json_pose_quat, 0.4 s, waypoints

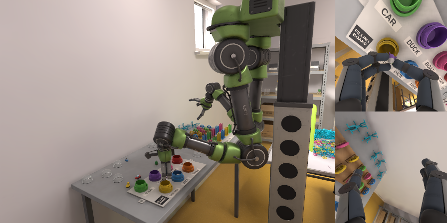R 515 -355 224, 86 -27 -43, 42 -12 90, 126, tips 0 -75 146, 12 74 147, -12 74 147. L 327 301 61, 0 0 -100, 65 -76 1, 3, tips 0 10 129, 12 -12 131, -12 -7 130. Base. Camera -166 953 532, 57 -80 -21, -82 -57 -6
{"right": {"position": [0.515, -0.355, 0.224], "rotation": [0.429, 0.681, 0.504, 0.315], "gripper": 0.126, "thumb": [0.000, -0.075, 0.146], "index": [0.012, 0.074, 0.147], "middle": [-0.012, 0.074, 0.147]}, "left": {"position": [0.327, 0.301, 0.061], "rotation": [0.002, 0.939, 0.344, 0.001], "gripper": 0.003, "thumb": [0.000, 0.010, 0.129], "index": [0.012, -0.012, 0.131], "middle": [-0.012, -0.007, 0.130]}, "base": [0.000, 0.000, 0.000]}

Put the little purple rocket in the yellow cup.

{"left": {"position": [0.319, 0.308, 0.043], "rotation": [-0.001, 0.939, 0.344, -0.001], "gripper": 0.005, "thumb": [0.000, 0.012, 0.130], "index": [0.012, -0.014, 0.131], "middle": [-0.012, -0.009, 0.130]}}
